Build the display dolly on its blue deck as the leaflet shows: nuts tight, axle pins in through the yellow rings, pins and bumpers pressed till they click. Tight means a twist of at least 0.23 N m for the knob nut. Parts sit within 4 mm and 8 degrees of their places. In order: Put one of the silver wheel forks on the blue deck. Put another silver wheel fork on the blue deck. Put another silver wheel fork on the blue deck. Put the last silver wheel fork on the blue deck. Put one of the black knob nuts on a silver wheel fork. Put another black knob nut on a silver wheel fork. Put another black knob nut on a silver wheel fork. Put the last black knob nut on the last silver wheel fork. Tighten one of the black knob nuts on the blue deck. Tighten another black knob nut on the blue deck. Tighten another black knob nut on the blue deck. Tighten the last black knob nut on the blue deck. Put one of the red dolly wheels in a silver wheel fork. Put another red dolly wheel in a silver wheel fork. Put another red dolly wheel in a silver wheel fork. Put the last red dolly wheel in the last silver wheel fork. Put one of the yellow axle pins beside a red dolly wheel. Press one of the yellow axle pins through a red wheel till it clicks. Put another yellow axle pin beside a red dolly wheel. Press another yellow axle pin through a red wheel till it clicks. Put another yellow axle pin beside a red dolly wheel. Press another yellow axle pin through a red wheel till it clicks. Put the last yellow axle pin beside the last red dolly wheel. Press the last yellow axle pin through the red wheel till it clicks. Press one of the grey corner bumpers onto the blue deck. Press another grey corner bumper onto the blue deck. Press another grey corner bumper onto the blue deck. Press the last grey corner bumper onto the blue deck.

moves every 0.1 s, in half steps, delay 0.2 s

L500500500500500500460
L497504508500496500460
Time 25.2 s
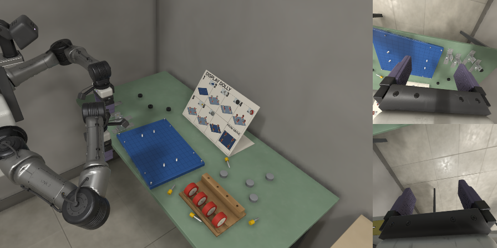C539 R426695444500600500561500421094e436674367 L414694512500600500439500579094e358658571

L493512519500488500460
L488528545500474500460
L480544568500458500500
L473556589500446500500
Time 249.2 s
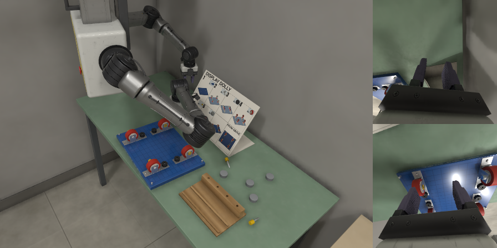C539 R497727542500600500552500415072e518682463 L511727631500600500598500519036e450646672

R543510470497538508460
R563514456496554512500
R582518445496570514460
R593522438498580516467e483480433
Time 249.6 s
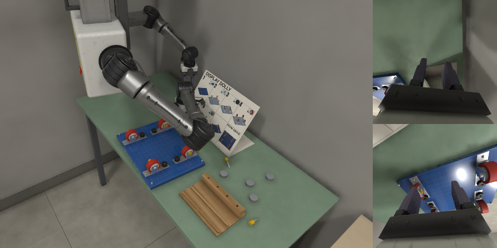C539 R504728537496600499534500406064e517682458 L511727631500600500598500519036e450646672

R600522435501586518500e481478435
R600520435504586517500e478482442
R600522435506588517500e477486450
R602524437510588516500
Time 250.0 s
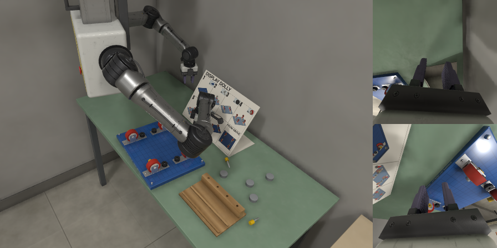C539 R524733524483598505474500403028e513678445 L512727631500600500598500519036e450646672

R604524438512586512500
R601528441513582510500
R588540450513572508500
R568548459509556505500
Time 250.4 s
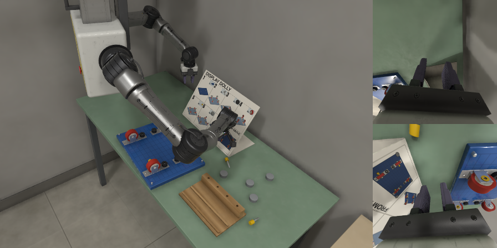C539 R546738510481595524421500439026e508676435 L511727631500600500598500519036e450646672

R540546477506534501500
R517538492502516498500
R506522501
R502508500500500500500
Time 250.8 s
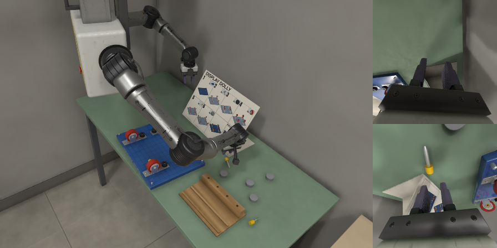C539 R559747503489593536404500471026e506679435 L511727631500600500598500519036e450646672

hold
hold
hold
hold
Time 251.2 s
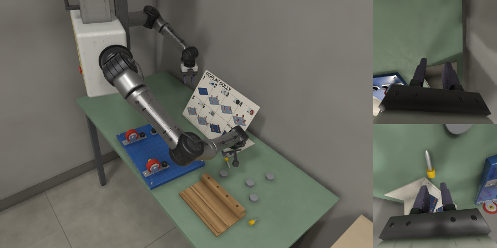C539 R559749503489593536404500472026e505680436 L511727631500600500598500519036e450646672

R498498500498488498503
R498496498495474493500
R499494496491452489500
R499490492488430484500
R501488492489418478500e519480507
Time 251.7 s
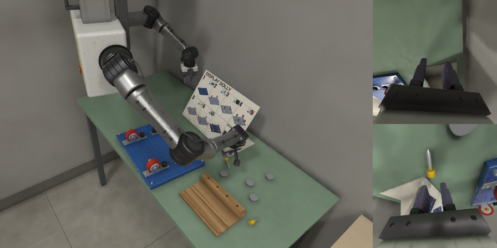C539 R559749502488594533407501463026e506680436 L511727631500600500598500519036e450646672

R501486492493412475500e516478500
R501488490496408473500e509480493
R501490492500408474500
R501494494505414477500
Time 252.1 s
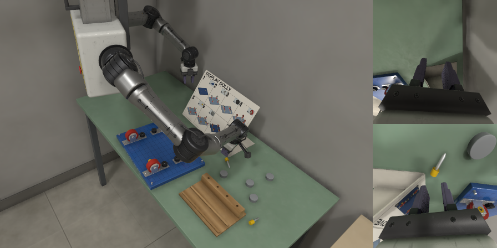C539 R559746501488597519443509418029e509676437 L512727631500600500598500519036e450646672

R501502496509422479500
R500512498506444485500
R500518500503468492500
R500514500502486498500
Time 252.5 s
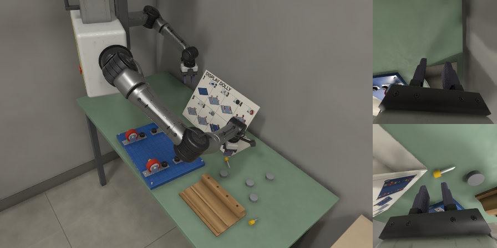C539 R559745499496599517512517402029e509674434 L511727631500600500598500519036e450646672

hold
hold
R500500500
R500502500
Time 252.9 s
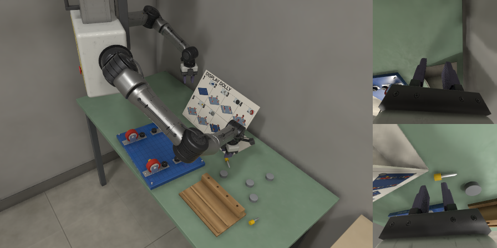C539 R559748499496598517521518404029e509675435 L511727631500600500598500519036e450646672

R500512500498500500500
R500522498494502499500
R500532500
R500536500496500497500
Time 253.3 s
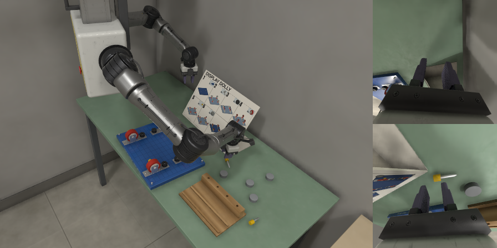C539 R559750499496599515521516403029e509676436 L511727631500600500598500519036e450646672

R500534500498500498500
R500526500
R500516500
hold
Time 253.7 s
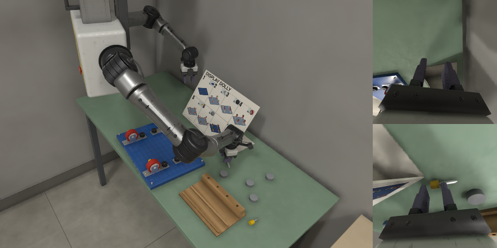C539 R559757499497599514521514403029e509678438 L511727631500600500598500519036e450646672

hold
R500500500500500500486
hold
hold
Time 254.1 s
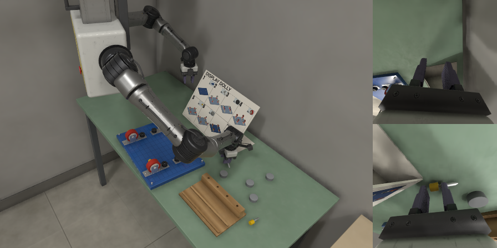C539 R559758499497599514521514403029e509679439 L511727631500600500598500519036e450646672

hold
R500500500
hold
hold
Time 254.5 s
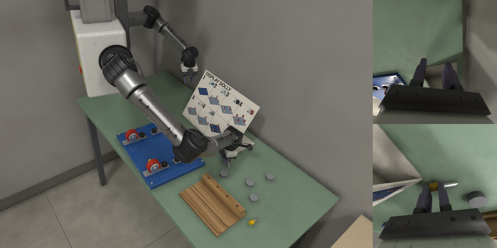C539 R559758499497599514521514403018e509679439 L511727631500600500598500519036e450646672

R500500500500500500497
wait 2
R500482500
R496464501500492500500
R480450511498468500500
R459446520498442500500e510470485
R441456530498420500500e511472491
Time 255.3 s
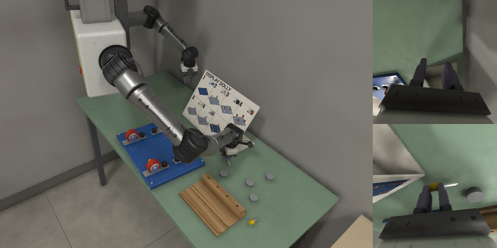C539 R558751500496599513530514406018e509676436 L512727631500600500598500519036e450646672

R433472533496406499500
R429482534496400497500
R428486536498398498500
R431486535498398498500
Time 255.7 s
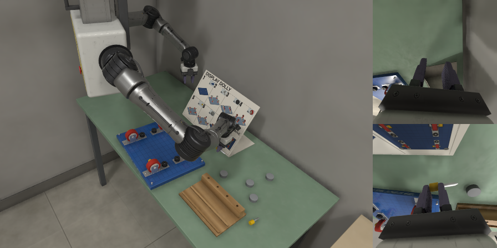C539 R546745506491599507576511436018e511672435 L512727631500600500598500519036e450646672

R433488535499398496500
R432488537501398496500
R430486537501398496500e517496523
R432486537503400496500e519494525
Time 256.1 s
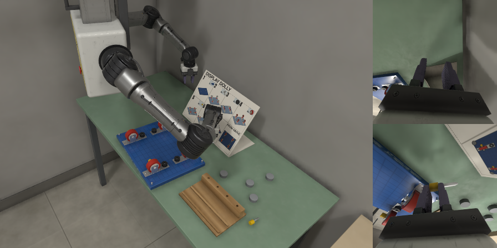C539 R531742513492600499599508507018e513672438 L511727631500600500598500519036e450646672

R432486537502398498500e518498529
R432486537502398498500e518500533
R432486537502400498500e519500537
R432486537504400499500e520498541
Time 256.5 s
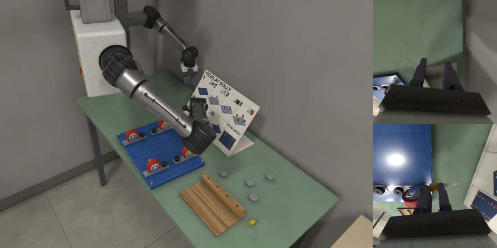C539 R514738522497600496560505580018e517672445 L511727631500600500598500519036e450646672

R432488539504398499500
R432494539504398501500
R434502537504402503500
R445524529504422503500
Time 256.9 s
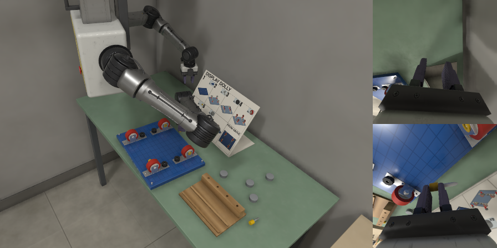C539 R502736530501600498498502600018e521671452 L511727631500600500598500519036e450646672

R461542521504444503500
R479544509502470500500
R494534503
R500520500
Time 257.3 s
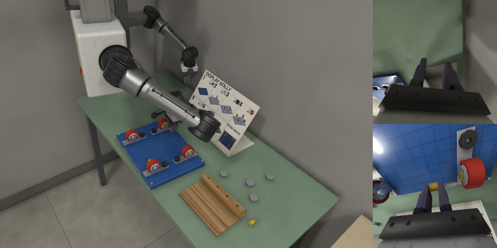C539 R491742535500600500447500585018e523674462 L511727631500600500598500519036e450646672

hold
hold
hold
R499498504500500500491
R497498508498500502491
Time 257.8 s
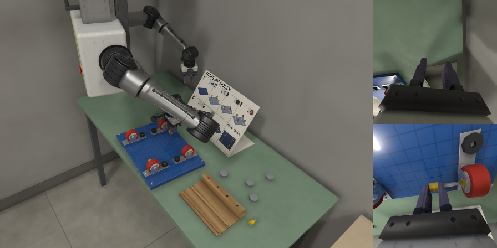C539 R491746535500600500446500584018e522677463 L511727631500600500598500519036e450646672

R494498511498500502491
R492500513500500500500
R490500515
R490500515
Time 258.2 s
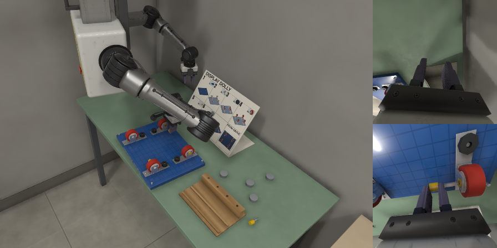C539 R490745537500600500446500584017e522677465 L511727631500600500598500519036e450646672

R492500515
R494500511
hold
hold
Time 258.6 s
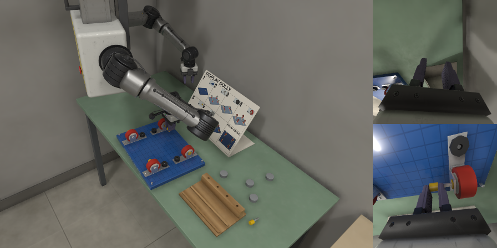C539 R488745540500600500446500584017e522678468 L511727631500600500598500519036e450646672

hold
R500500502500500500510
R500500502500500500509
hold
hold
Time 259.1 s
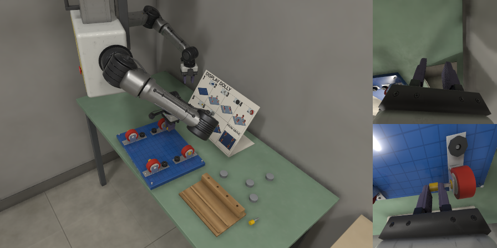C539 R488745541500600499446501584017e522679469 L512727631500600500598500519036e450646672

hold
hold
R500490500
R500474500
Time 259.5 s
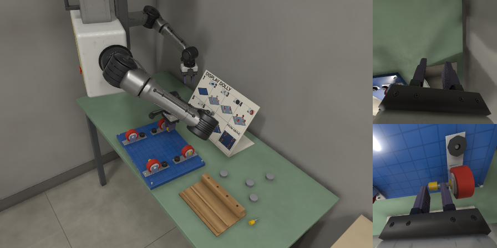C539 R488745541500600500446500584026e522679470 L511727631500600500598500519036e450646672

R500462500500500500540
R498458502500500500540
R493466505500500500540
R491480509500500500540
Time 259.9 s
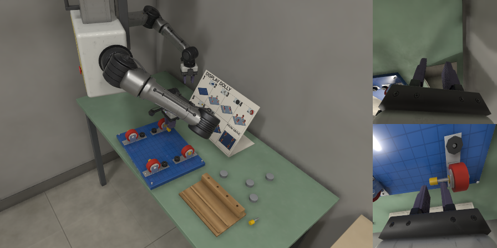C539 R488739541500600500446500584026e523677469 L512727631500600500598500519036e450646672

R488492510500500500540
R488498510500500500540
R488500510500500500540
R488500512500500500540
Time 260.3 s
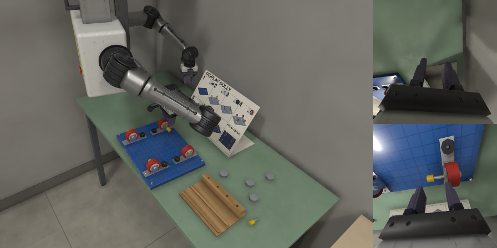C539 R486736543500600500446500584048e524675471 L511727631500600500598500519036e450646672

R488500512500500500532
R488500512
R490510511
R493524507
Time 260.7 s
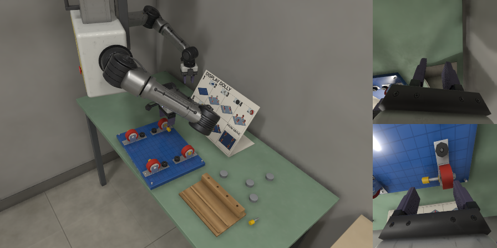C539 R483736545500600500447500584079e524677475 L511727631500600500598500519036e450646672

R495536503
R498542502
R498542500
R500538500
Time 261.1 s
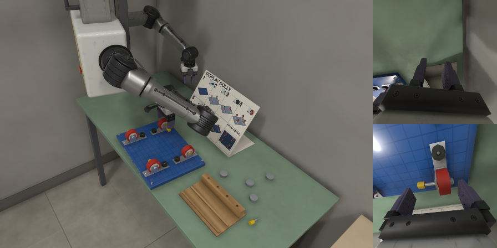C539 R482741547500600500446500584094e522680477 L511727631500600500598500519036e450646672

R500528502500500500480
R497512506
R495502507500500500471
R495498507
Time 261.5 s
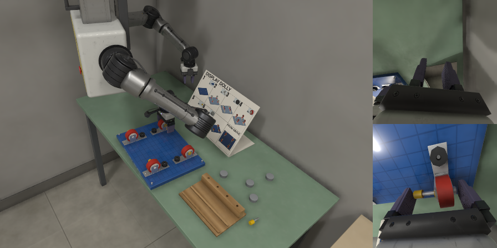C539 R482748547500600500446500584092e520683477 L511727631500600500598500519036e450646672

R492498511502500500460
R492500511502500500460
R492500511502500502460
R495500507502500502460
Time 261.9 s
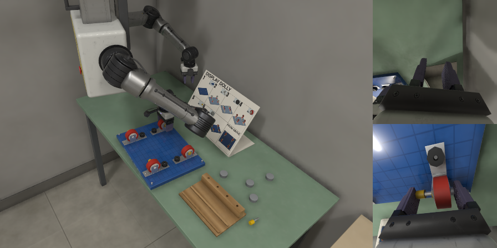C539 R481748548501600499447502585075e520684479 L512727630500600500598500519036e450646672

R500500500502500502460
R500500498502500500460
R500500498502500500460
R500500498502500502460
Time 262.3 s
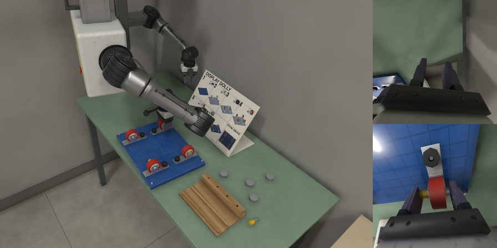C539 R480748549500600499447501585060e520684481 L511727631500600500598500519036e450646672

hold
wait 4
R500500498502498500512 L494490497
R500496498 L483480494
R500484498 L458478484
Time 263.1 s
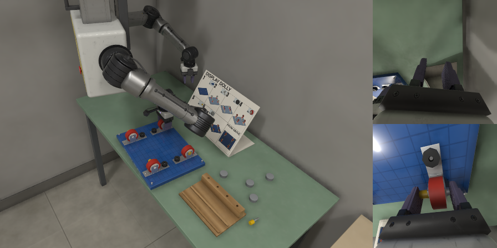C539 R480748549500600499447501585060e520684480 L511727631500600500598500519036e450646672

R500470498 L431484472
R500452500 L418498468
R500436502 L419510471
R500420502 L446520478
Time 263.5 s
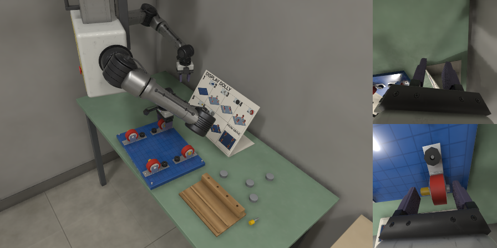C539 R480745549500600500446500584072e520683480 L503723627500600500598500519036e445644675

R500416500 L473522488e496506501
R502434500 L492514497
R502458500 L498504500
R500480500
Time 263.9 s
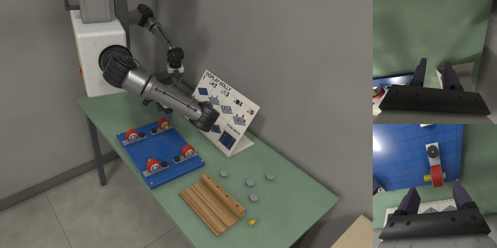C539 R480729549500600500446500584072e525676481 L491726623500600500598500520036e440646677

hold
R500500500
hold
hold
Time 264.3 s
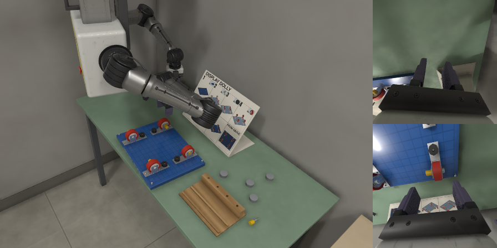C539 R480723549500600500446500584072e526674481 L490727623500600500598500519036e440646677

B509502500
B523507500
L508498503 B538512500
B547514499
B548514499
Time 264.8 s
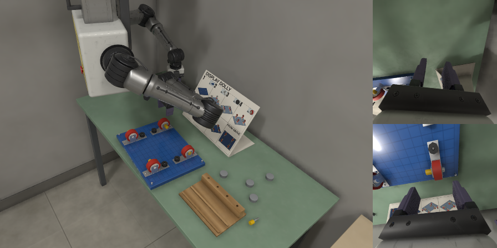C539 R483724551500600500446500584072e529674484 L493728624500600500598500519036e444646680

B541512500
B527508500
hold
hold
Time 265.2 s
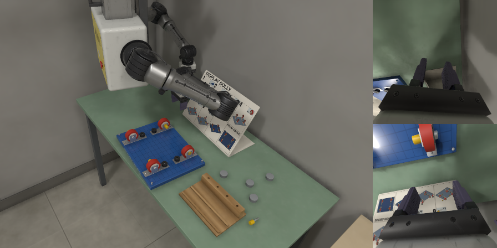C539 R500723564500600500446500584072e545674496 L511727638500600500598500519036e460646692

R495502493500502500460 B500500500
R503500490500510500500 L500500500
R516500484500522500500
R520504460500544500500
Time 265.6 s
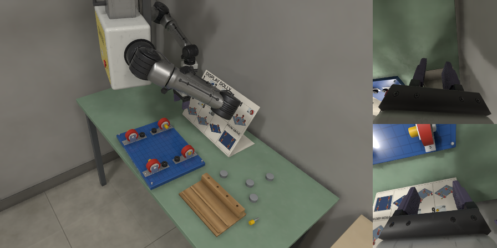C539 R501724565500600500447500585072e548674498 L512727639500600500598500519036e463646694

R521510438500566500500
R533510426500582500500
R540510419500594500500
R540510413500598500500
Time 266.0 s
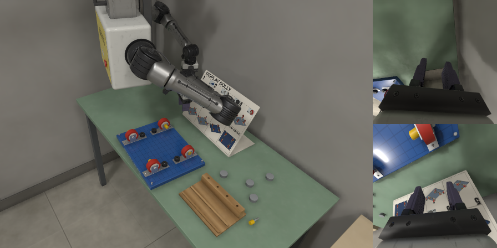C539 R506724558500600500476500597045e546675487 L512727639500600500598500519036e463646694

R538510412500598500500
R538512412498600500500
R540512415498598500500
R540510415500598500500
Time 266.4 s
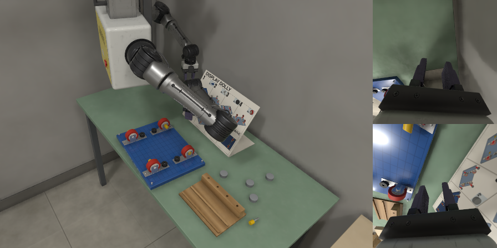C539 R515727537500600500554500584032e535673456 L513727639500600500598500519036e463646694

R540510413500600500500
R538510412500598500500
R540510413500598500500
R540510413500600500500
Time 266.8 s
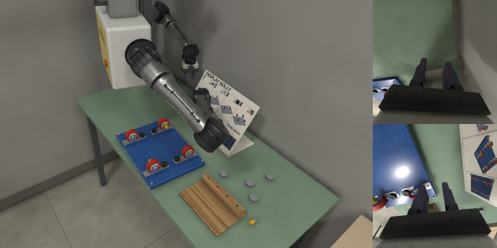C539 R523729521500600500594500534032e526667441 L513727639500600500598500519036e463646694

R540510413500600500500
R540512413500598500500
R540512413498598500500
R540510413498598500500
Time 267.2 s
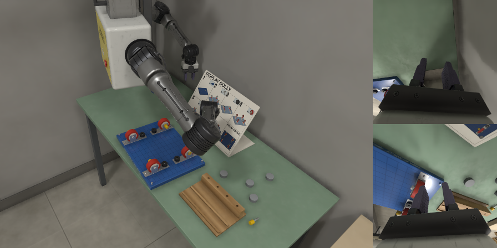C539 R532731502500600501592500462032e516656427 L513727639500600500598500519036e463646694

R540510413500600500500
R540510413500600498500
R538510412500598500500
R538510414500598500500
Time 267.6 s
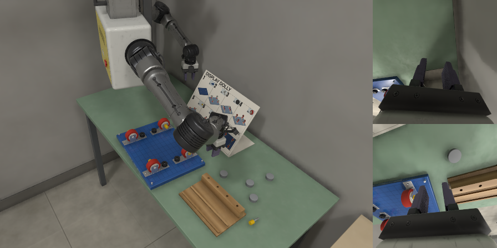C539 R540733483500600500542500409032e509646420 L513727640500600500598500519036e463646694

R540510413500600500500
R540510413500600500500
R540508415498598500500
R538510414498598500500
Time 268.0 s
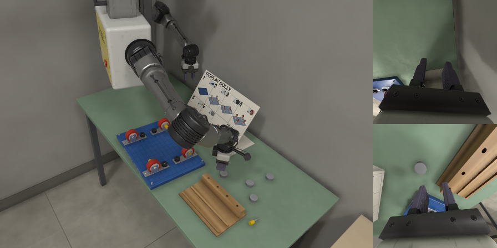C539 R549736464500600500469500405032e505639417 L513727639500600500598500519036e463646694

R538510412500598500500
R540510413500598498500
R540510413498598500500
R540510415498598500500
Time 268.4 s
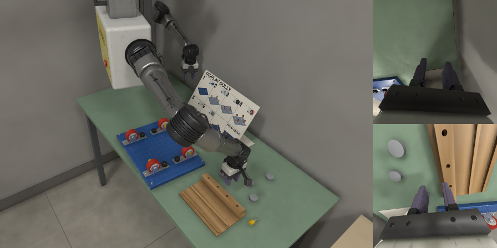C539 R557738446500600500413500451032e504637417 L513727640500600500598500519036e463646694

R540510415498598500500
R540514413500598500500
R538518416500596500500
R533530426498584500500e526542520
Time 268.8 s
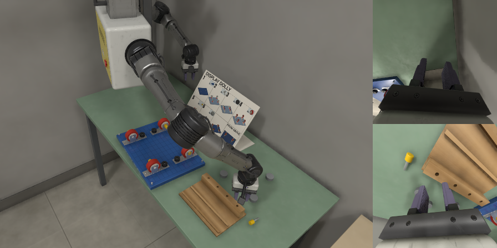C539 R566740427500600500403500522032e505640418 L513727639500600500598500519036e463646694

R526540441498568500500e531544526
R519542466498542498500
R508538485498518500500
R501524496
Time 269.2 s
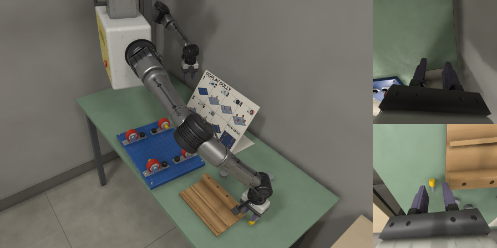C539 R573746411499600500435499576032e510649422 L513727639500600500598500519036e463646694

R500506498500500500500
hold
R500500500
hold
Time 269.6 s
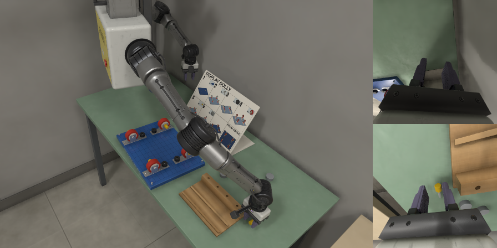C539 R574751408499600500442500581032e512654424 L513727640500600500598500519036e463646694

hold
R499510504
R497522508
R497534510500502500500
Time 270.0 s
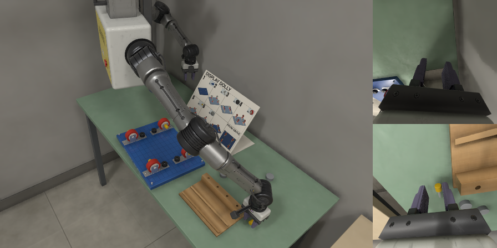C539 R574751408500600500442500581032e512654425 L513727639500600500598500519036e463646694

R497536506
R499532504
R500526500
R500516500
